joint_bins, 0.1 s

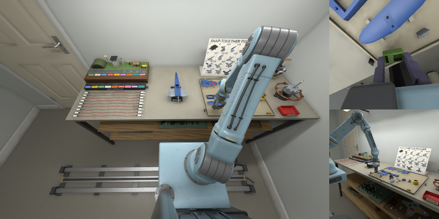R joints 23 41 -3 119 1 24 -13, 458 -186 61, 0 0 -100, -41 -91 0, 39. Torso joints 549. Base. Camera 9 184 722, 53 0 -85, -1 -100 0

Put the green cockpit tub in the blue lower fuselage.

126 127 130 128 124 129 123 106 128 128 128 128
